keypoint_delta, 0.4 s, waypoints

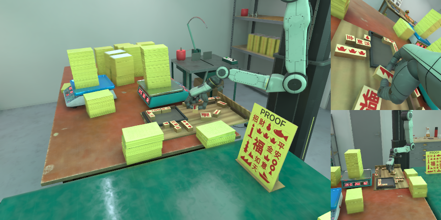R 151 595 1208, -10 100 2, -98 -10 16, 13, tips 23 34 128, 24 77 131, 8 54 76, -13 51 68. Base. Camera 1439, -2 44 90, 100 4 0

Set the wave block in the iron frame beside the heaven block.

R369504474467498498492497482t501509496i502490495m500499501r500499500
